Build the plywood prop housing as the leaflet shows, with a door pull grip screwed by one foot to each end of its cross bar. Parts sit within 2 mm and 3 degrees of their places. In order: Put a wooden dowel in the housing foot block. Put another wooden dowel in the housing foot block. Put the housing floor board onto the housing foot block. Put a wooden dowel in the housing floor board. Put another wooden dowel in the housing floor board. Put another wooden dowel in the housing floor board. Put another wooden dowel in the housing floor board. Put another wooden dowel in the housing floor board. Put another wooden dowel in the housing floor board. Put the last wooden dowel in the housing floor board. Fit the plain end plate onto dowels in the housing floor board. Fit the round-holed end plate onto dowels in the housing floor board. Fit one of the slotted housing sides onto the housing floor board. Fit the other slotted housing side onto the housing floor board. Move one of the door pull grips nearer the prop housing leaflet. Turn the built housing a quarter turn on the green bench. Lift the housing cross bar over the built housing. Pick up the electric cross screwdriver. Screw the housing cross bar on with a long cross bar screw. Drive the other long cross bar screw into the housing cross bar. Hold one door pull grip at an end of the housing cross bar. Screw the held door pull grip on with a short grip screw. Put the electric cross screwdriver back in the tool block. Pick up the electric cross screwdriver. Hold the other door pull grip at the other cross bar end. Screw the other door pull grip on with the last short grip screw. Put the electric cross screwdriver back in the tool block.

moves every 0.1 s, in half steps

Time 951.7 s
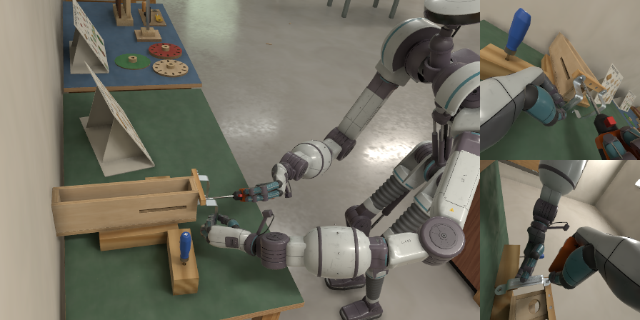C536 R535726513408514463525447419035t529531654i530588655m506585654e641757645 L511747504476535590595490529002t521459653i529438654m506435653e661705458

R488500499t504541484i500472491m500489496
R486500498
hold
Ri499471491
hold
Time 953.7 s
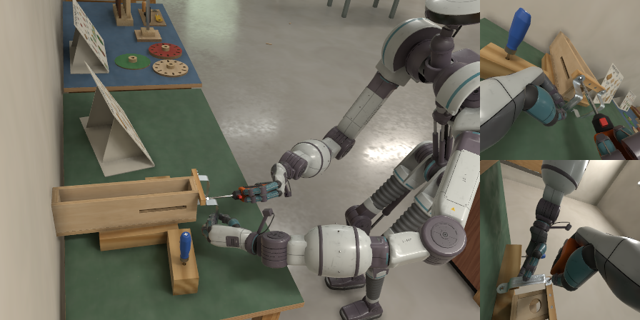C536 R534727513409516463525449418035t521530653i530585654m506586654e639757646 L512746504477535591595487529002t521459653i529438654m506435653e661704458

R462498496 L493506499
R462498496
hold
R462498496494502501500
hold
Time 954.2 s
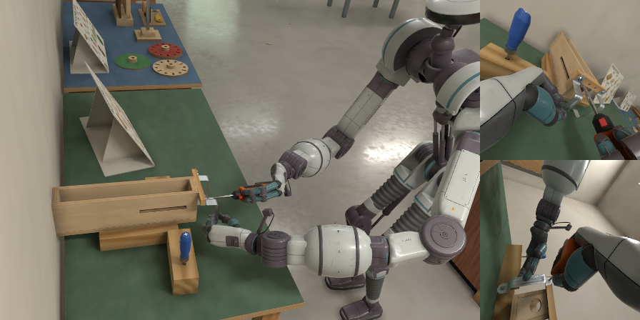C536 R534727513409516463525449418035t520530653i531584654m506587654e638756646 L512746504477535591595487529002t521459653i529438654m506435653e660704458

hold
R474498497t506540487i499477493
R486496498t505537489i499479494m500489497 L495506498502500499500
R496496500t505535490i499480494m500490497 L496506500
R504496503t505533491i499481495 L498504501
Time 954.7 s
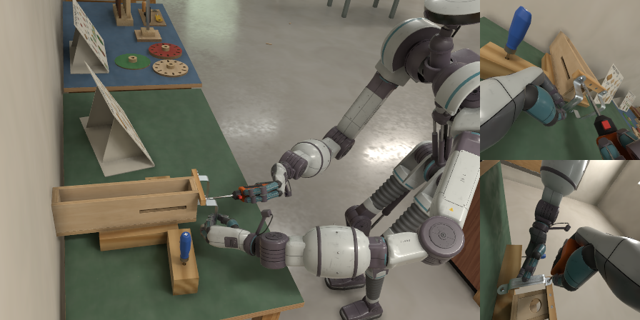C536 R534727513409516463525449418036t520530653i531585655m506587654e639757646 L511747504477535591595487529002t521459653i529438654m506434654e660705458

R512494506t504532491i499482495m500490498
R520494506t503530492m500491498
R525496506t502530492
R525498506t502529492i499482495
R518496505
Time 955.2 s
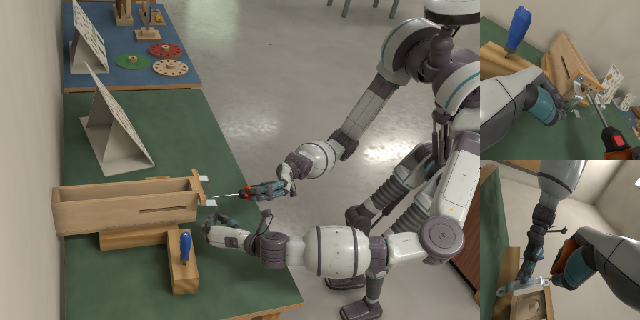C536 R539726514408515463524447419036t521530654i531586655m505587654e645759646 L511747504477535591595487529002t521459653i529438654m506435654e660705458

R512498503t501529492 L500500500
hold
hold
Rt501528492i499483495
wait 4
L503498501
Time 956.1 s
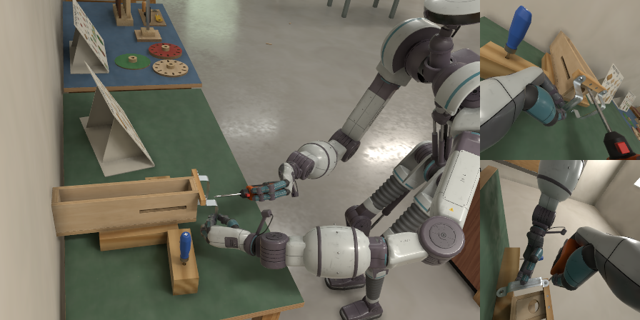C536 R540726515408515463524447419036t521530654i530586655m505587654e647759646 L511747504477535591595487529002t521459653i529438654m506435654e660705458

hold
hold
Rt500528492
hold
hold
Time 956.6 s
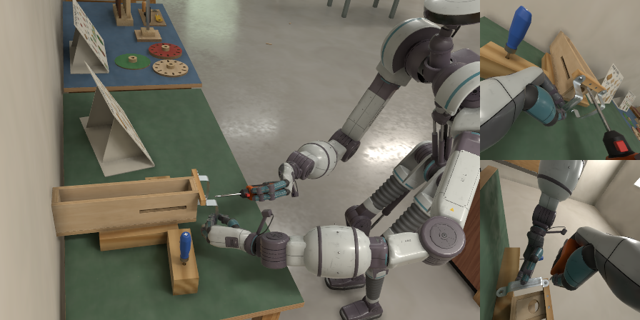C536 R540726515408515463524447419036t520530654i530586655m505587654e647759646 L511747504477535591595487529002t521459653i529438654m506435653e661705458

hold
L497500499
hold
L497498499
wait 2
Rt499528492m501492497
